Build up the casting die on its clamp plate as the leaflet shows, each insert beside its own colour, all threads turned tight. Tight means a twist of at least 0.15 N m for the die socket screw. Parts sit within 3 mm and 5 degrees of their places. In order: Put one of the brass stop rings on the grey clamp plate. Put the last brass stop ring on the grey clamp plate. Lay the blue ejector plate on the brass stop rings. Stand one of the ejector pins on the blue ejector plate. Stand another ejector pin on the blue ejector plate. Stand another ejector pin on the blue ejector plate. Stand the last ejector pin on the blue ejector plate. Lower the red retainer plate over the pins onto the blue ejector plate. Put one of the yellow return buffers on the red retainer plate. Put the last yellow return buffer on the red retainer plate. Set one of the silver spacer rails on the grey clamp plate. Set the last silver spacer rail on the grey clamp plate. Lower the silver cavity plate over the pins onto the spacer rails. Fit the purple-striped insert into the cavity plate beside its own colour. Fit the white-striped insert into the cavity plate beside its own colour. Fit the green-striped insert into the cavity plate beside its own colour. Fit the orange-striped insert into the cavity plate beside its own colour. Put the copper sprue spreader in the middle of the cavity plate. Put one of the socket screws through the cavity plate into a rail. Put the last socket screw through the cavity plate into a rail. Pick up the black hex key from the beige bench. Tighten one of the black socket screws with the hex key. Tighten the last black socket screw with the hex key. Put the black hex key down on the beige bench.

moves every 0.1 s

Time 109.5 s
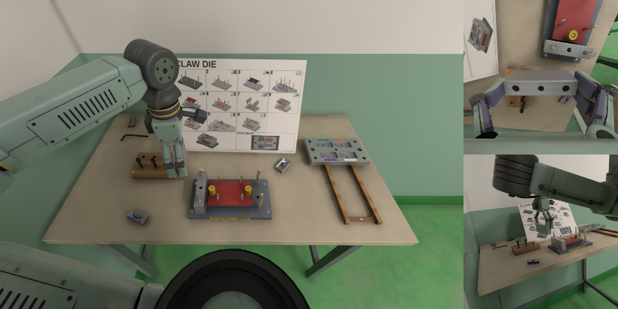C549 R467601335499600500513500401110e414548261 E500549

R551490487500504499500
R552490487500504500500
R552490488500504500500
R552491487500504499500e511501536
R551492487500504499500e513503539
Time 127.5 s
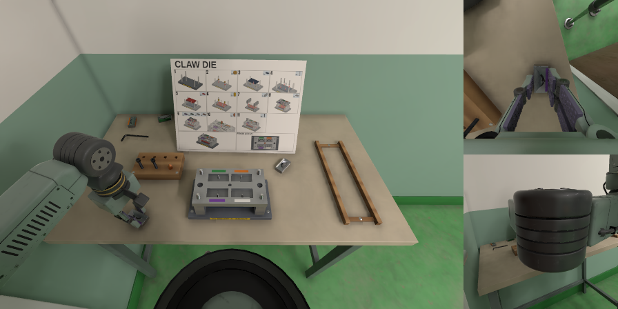C549 R435628308500600500461500408026e413573221 E500549

hold
hold
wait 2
R500488500
R500475500
R504467501
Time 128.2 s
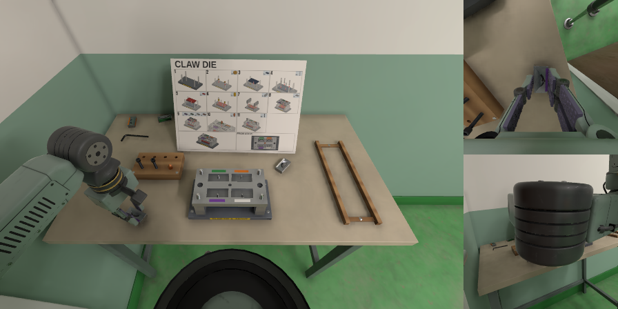C549 R435624308500600500461500408026e413571221 E500549

R510463502499498500500
R524467504499495501500
R538472506498492502500
R548478508497490502500
R551484509497490502500
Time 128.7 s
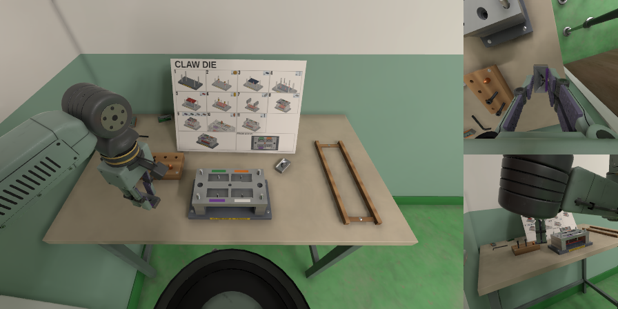C549 R451606310497600496471496404026e412556232 E500549

R551487509497490502500
R553488509497489501500
R553491508497489501500
R553493508497489501500e513478552
R547499508498490501500e511493552
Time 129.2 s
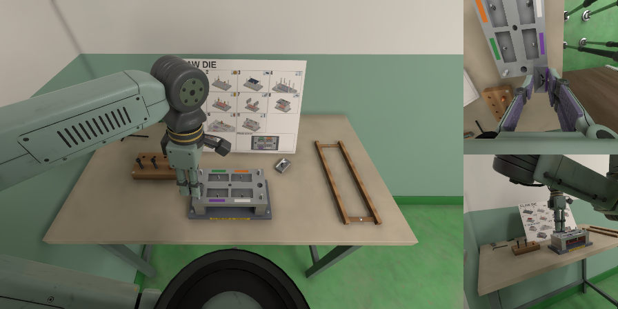C549 R479600315494599490491489401026e417541259 E500549

R540505507498491501500e509505550
R524513504e503516535
R510517502499498499500e498517517
R502511501
R500503500
